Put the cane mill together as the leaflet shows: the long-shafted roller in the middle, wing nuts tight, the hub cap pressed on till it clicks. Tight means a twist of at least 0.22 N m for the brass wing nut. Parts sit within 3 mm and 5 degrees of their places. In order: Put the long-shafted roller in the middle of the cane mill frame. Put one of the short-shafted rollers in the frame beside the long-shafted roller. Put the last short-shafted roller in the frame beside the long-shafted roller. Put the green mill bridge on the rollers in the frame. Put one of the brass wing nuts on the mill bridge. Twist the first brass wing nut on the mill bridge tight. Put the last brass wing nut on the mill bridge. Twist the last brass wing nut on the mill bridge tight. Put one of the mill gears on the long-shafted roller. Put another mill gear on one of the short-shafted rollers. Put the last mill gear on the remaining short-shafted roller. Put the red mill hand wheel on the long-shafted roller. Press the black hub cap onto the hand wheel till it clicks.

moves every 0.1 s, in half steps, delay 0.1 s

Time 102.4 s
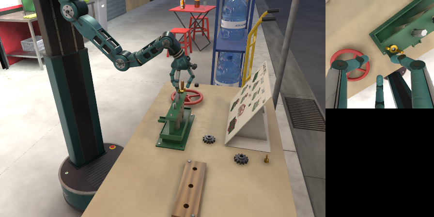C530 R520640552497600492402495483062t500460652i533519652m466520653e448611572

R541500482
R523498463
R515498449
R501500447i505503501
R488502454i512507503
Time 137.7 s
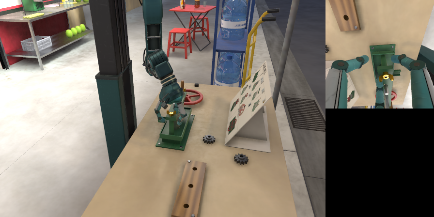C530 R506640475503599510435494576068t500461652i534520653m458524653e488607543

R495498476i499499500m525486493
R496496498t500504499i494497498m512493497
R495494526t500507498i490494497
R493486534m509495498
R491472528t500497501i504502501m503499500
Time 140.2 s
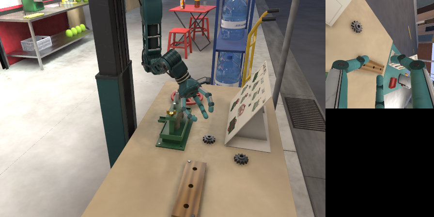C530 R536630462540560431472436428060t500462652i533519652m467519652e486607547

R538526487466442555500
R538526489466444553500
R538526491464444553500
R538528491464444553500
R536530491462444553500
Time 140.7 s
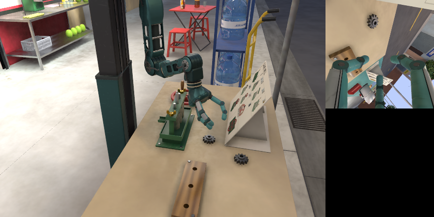C530 R546637459546560435542421456060t500462652i533519652m467519652e490607540

R536530493462444551500
R536530493460444551500
R534530493460444551500
R534532495460446551500
R534532497460446549500
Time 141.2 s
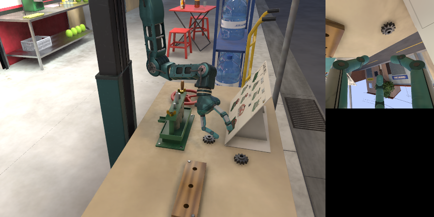C530 R556645457550561438584448516060t500462652i533519652m467519652e492607538

R522522497471462533500
R508508500
hold
hold
hold
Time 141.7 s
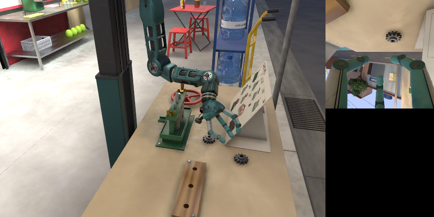C530 R561650456551561440585475547060t500462652i533519652m467519652e493607538

hold
R514514498485478520500
R528526495469454543500
R534532495472442557500
R532530495484444561500
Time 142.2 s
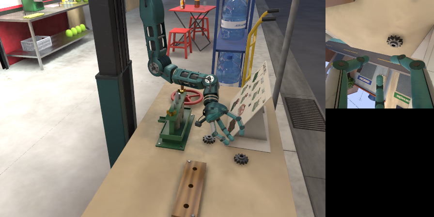C530 R564653456551563442575499566060t500462652i533519652m467519652e494607538

R530526495496444564500
R528524493506444564500
R524522493516444562500
R522522493522444561500
R522522495526440557500
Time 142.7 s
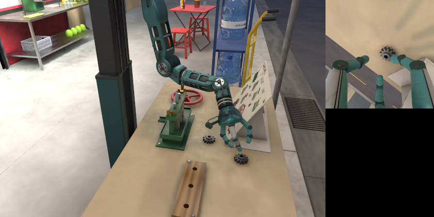C530 R571661455531590468523525594060t500462652i533519652m467519652e504605530

R520524495528438553500
R516524495527438543500
R512522494523442533500
R504522498515460520500
R500520500506480506500
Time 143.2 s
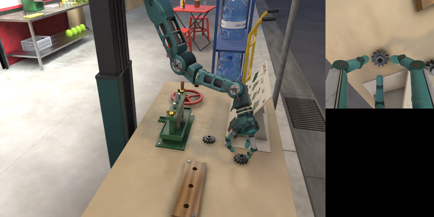C530 R575668454501600499465502594060t500462652i533519652m467519652e519596515

R498514502500492500500
hold
hold
hold
R500516500502498500500
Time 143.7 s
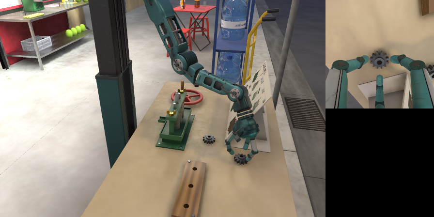C530 R575670454500600500460500592060t500462652i533519652m467519652e520595513

R500530500
R500534500
R500528500
hold
R500504500
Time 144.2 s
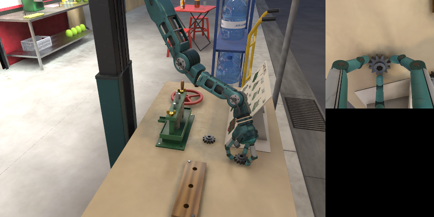C530 R575677454500600501459499591060t500462652i533519652m467519652e523593511

hold
R500500500
Rt500503500i498499500m502499500
Rt500505500i496498500m504498500
Rt500505500
Rt500505500i496498500m504498500
Rt500505500i496498500m504498500
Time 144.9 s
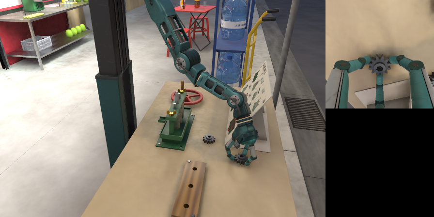C530 R575677454500600500459500591052t500466652i530517652m470517652e523593511

Rt500499500i496498500
Rt500498500i501500500m504498500
Rt500506498i495497498m505497498
Rt500512497i489493496m511494496
Rt500516495i483490493m516491493
Rt500513496
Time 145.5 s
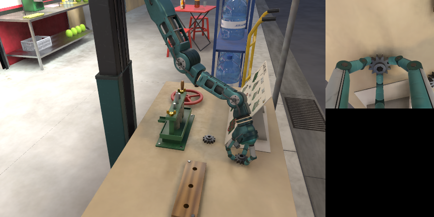C530 R575677454500600500459500591044t500470652i526515652m474515652e523593511

hold
Ri485492494
Ri485492494
hold
R500494500
R498472498
R492444498500498500500
R478416503500494498500
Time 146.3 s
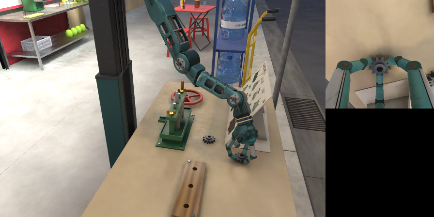C530 R575675454500600500459500591043t500470652i526515652m474515652e522594511

R466398511500490500500
R465394537500486500500
R476400567500486500500t500513495i485493494m515492494
R491416594500486502500i485493494m515492494
R505428608500486502500i485493494m515492494
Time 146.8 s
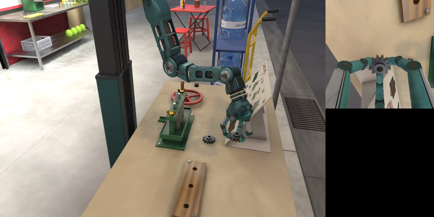C530 R568650462501600499451501587043t500470652i526515652m474515651e510601521

R514442618502486502500i485493494m515492494
R518450621502486500500i484493494m515492494
R522456623502486500500i484493494m515492494
R524462623502486502500i484493494m515492494
R522468621502486502500i484493494m515492494
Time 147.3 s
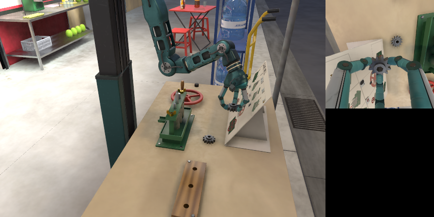C530 R571636489501600499441502581043t500471652i526515652m474515651e506604533

R518472614502486500500i484494494m515492494
R511478590502488500500i484494494m515492494
R506486562502492500500i484494494m515493494
R503492532502496500500i484494494m515493494
R500498512i484494494m515493494
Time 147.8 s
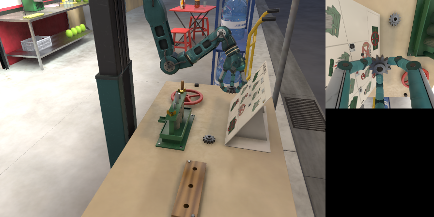C530 R575628518501600499432501573043t500471652i526515652m474515651e506605539

Ri484494494m515493494
R500500500i484494494m515493494
Ri484494494m515493494
Ri484494494m516493494 B495500493
Ri484494494m516493494 B485500479
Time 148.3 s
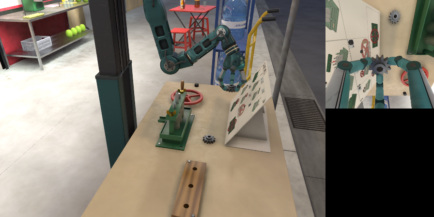C530 R575628519501600500431501573043t500471652i526515652m474515651e507605539

Ri484495494m516493494 B472501462
R490494499500500500500i484495494m516493494 B462502447
Ri484495494m516493494 B455503437
R492494499i484495494m516493494 B450503432
Ri483495494m516493494 B448503430
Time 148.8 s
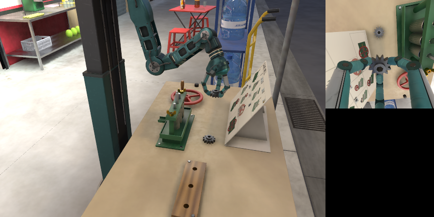C530 R551628505500600500445500583043t500471652i526515652m474515651e491605537

Ri483495494m516493494 B449503431
Ri483495494m516493494 B454503436
R503500501i483495494m516493494 B461502446
Ri483495494m516493494 B470501461
Ri483495494m516493494 B481501476
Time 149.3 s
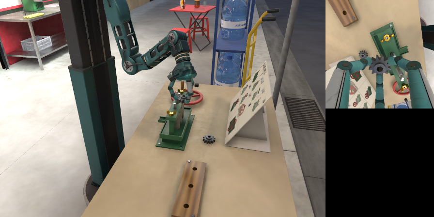C530 R516628495501600500465501594043t500471652i526515652m474515651e464605540

R506502499i483495494m516493494
R509502500i483495494m516493494
Ri483496494m516493494
Ri483496494m516493494
Ri483496494m516493494
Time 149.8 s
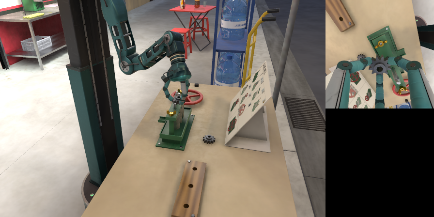C530 R513628494500600500468500595043t500471652i526515652m474515651e459605541

Ri483496494m516493494
Ri483496494m516493494
Ri483496494m516493494
Ri483496494m516493494
Ri483496494m516493494
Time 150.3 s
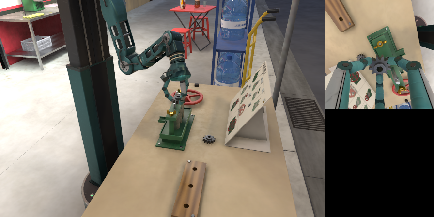C530 R513628494500600500468500595043t500471652i526515652m474515651e459605541

Ri483496494m516493494
R497486513500498500500i483496494m516493494
R497470526500496500500t500512496i483496494m516493494
R499460543500492500500i483496494m517493494
R500456558500490500500i483496494m517493494
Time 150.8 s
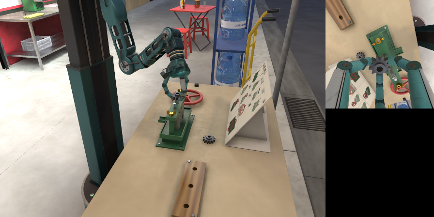C530 R513624497500600499466501594043t500471652i526515652m474515651e460605541

R499472565500488500500i483496494m517493494
R497494562501490502500i483496494m517493494
R497512544501494502500i483496494m517494494
R499516521500496500500i483496494m517494493
R499514507i483496494m517493493
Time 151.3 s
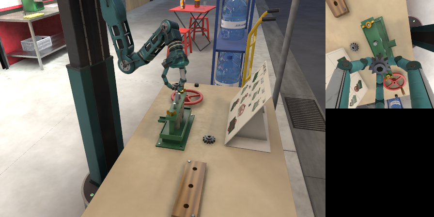C530 R512621512500600499458501591043t500471652i526515652m474515652e458605546

Ri483496494m517493493
R500500500503500501500i483496494m516494494
Ri483496494m516494494
Ri483497494m516494494
Ri483497494m517494494
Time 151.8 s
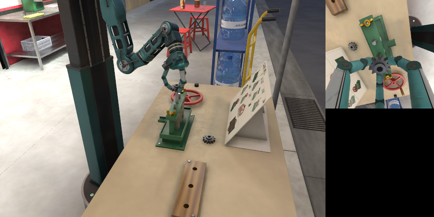C530 R512622512499600500458500591043t500471652i526515652m474515652e457606546

Ri483497494m517494494
Ri483497494m517494494
Ri483497494m517494493
R500502500499500498500i483497494m517494493
R500508500i483497494m517494493
R500510500499500498500i483497494m516494494
R500510500i482497494m516494494
R500510500i482497494m516494494
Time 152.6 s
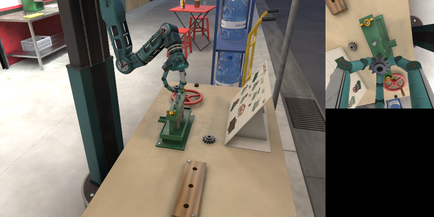C530 R512624512500600499458501591043t500470652i526515652m474515652e455606547

R500510500i482497494m516494494
R500512500i482497494m516494494
R500512500i482497494m516494494
R500510500i482497494m516494494
R500510500i482497494m516494494
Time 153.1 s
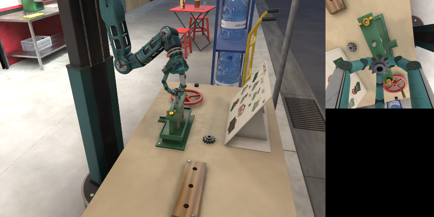C530 R513627512501600499458501591043t500471652i526515652m474515652e453606548

R500510500i482497494m516494494
R500510500i482497494m516494494
R500510500i482497494m516494494
R500510500t500511496i482497494m516494494
R500510500i482497494m516494494
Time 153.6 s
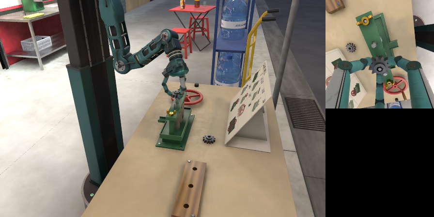C530 R513630512500600499458501591043t500470652i526515652m474515652e452606548

R500510500i482497494m516494494
R500510500i482498494m516494494
R500510500i482498494m517494494
R500512500i482498494m517494494
R500510500i482498494m517494494
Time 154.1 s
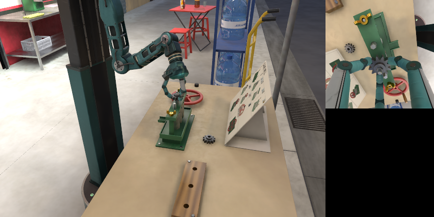C530 R513634512500600499458501591043t500470652i526515652m474515652e450607549

R500510500i482498494m517494494
R500510500i482498494m517494494
R500510500i482498494m517494494
R500510500i482498494m517494494
R500510500i482498494m517494494
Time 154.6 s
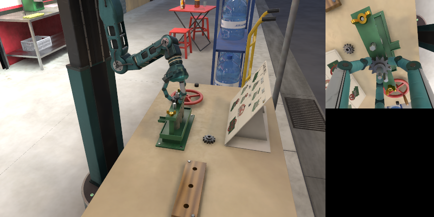C530 R513637512501600499458501591043t500470652i526515652m474515652e449607549

R500512500i482498494m517494493
R500512500i482498494m517494493
R500510500i482498494m517494493
R500508500i482498494m517495494
R500508500i482498494m516495494
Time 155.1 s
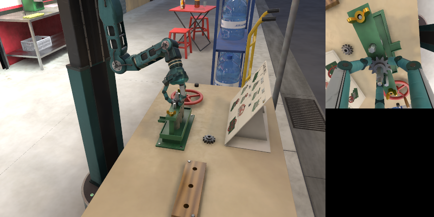C530 R513640512500600499458501591043t500470652i526515652m474515652e448607550

R500506500i482498494m516495494
Ri482498494m516495494
R500506500500500500500i482498495m516495495
Ri483498495m516495495
Ri483498495m515496495
Rt500508497i488497496m512497496
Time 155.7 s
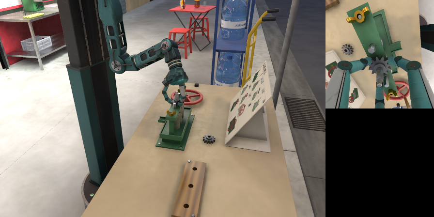C530 R513640512501600499458501591044t500470652i526515651m474515652e447607550

Rt500503499i495499499m504499499
R500504500t500499500i501500500m499500500
Rt500499500
R500502500t500498500i501501500m499501500
Rt500498500i502501500m498501500
Rt500498500i502501500m498501500
Rt500498500m498501500
Rt500499500
R500496500t500497500i502501500m497502500
R500478500t500496500i503502500m495503500
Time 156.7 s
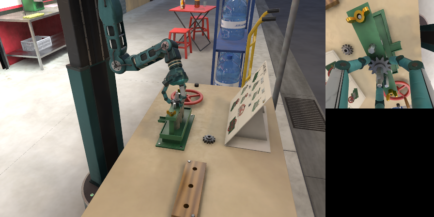C530 R513640512501600499458501591051t500466652i529517652m471517652e447607550

R501458497499500498500i503502501m496502501
R507454487493500486500
R513462473483502470500
R522464460470504454500
R532462453462504441500
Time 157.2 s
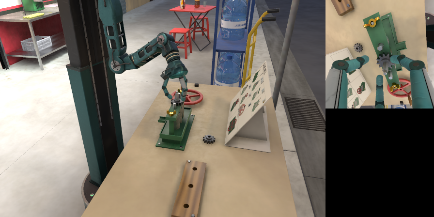C530 R515631508516598491460515590060t500462652i533519653m467519653e446607550

R542466450458504434500
R551474450460504433500
R567494455470504445500
R581520462484502463500
R586558471499502485500
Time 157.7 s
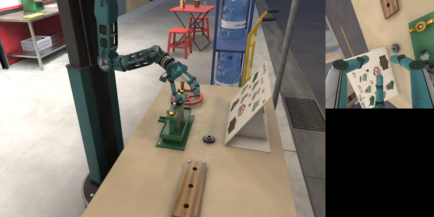C530 R530624494560570462483558580060t500462652i533519653m467519653e432606556

R577588479513504504500
R558598487527506531500
R540594491538504553500
R528588493541502564500
R521586494540502567500
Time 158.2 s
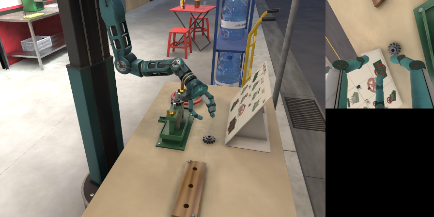C530 R546648490541588476476536590060t500462652i533519653m467519653e454606547

R517580494535502556500
R511574495527502545500
R503562496518502531500
R500544500508502516500
R498528501
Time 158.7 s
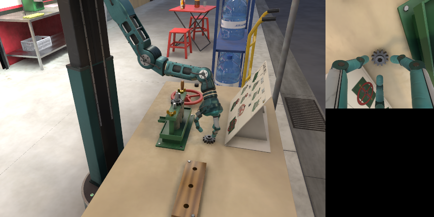C530 R548667489500600500470500595060t500462652i533519653m467519653e483595533

R498514501
hold
R500500500
hold
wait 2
R503516501502500499500
